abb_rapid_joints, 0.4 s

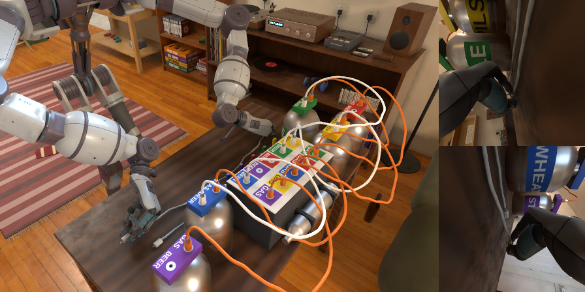R joints 104 40 -126 101 16 -94 71, 709 -369 41, 3 -84 -55, 100 -1 7, 1, tips 20 43 153, 24 74 155, 9 56 79. L joints 93 38 -111 92 16 -101 67, 715 368 16, -12 83 -54, -98 -19 -8, 0, tips 20 -45 152, 25 -75 154, 9 -55 79. Torso joints 479. Base. Camera 1249 -584 781, -51 59 -63, 76 65 -1
T_ROB_R: MoveAbsJ [103.6,39.9,-126.1,100.6,16.0,-94.4,71.0], vmax, fine, tool0;
T_ROB_R: g_MoveTo 1.0;
T_ROB_R: Set_thumb [20.5,43.3,153.0];
T_ROB_R: Set_index [24.1,73.8,155.3];
T_ROB_R: Set_middle [8.6,55.7,78.6];
T_ROB_L: MoveAbsJ [92.6,38.4,-111.5,91.9,15.6,-100.8,67.3], vmax, fine, tool0;
T_ROB_L: g_MoveTo 0.0;
T_ROB_L: Set_thumb [20.3,-45.4,151.6];
T_ROB_L: Set_index [25.0,-75.0,154.0];
T_ROB_L: Set_middle [8.6,-55.4,78.9];
Set_torso [478.6];
Set_base [0.0,0.0,0.0];

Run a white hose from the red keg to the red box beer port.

T_ROB_R: MoveAbsJ [103.7,40.0,-126.0,100.7,16.0,-94.4,71.0], vmax, fine, tool0;
T_ROB_R: g_MoveTo 0.0;
T_ROB_R: Set_thumb [22.8,55.2,149.3];
T_ROB_R: Set_index [25.8,62.2,151.6];
T_ROB_R: Set_middle [8.6,55.6,78.8];
T_ROB_L: MoveAbsJ [94.9,39.6,-111.6,94.7,16.9,-101.9,66.2], vmax, fine, tool0;
T_ROB_L: Set_thumb [22.2,-50.0,150.8];
T_ROB_L: Set_index [24.9,-67.7,152.0];
T_ROB_L: Set_middle [8.6,-56.5,77.9];
